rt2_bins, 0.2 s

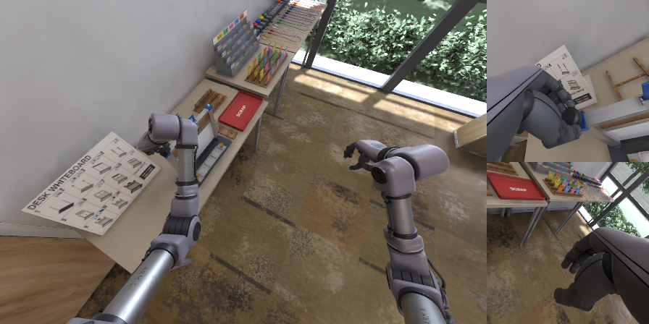R 501 -400 347, 0 0 -100, 100 0 0, 33, tips 15 23 124, 23 70 125, 5 71 125, -11 40 66, -27 37 59. L 566 328 322, 0 1 -100, -27 -96 -1, 26, tips 15 -25 124, 22 -65 125, 5 -66 125, -12 -43 56, -28 -40 50. Base. Head 0 63. Camera 223 0 885, 45 0 -89, 0 -100 0

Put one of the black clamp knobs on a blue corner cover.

0 128 128 128 128 128 128 167 128 128 128 128 128 128 128 128 128 128 128 128 128 128 128 128 128 128 128 128 128 227 127 129 128 128 128 128 128 128 128 128 128 128 128 128 128 128 128 128 128 128
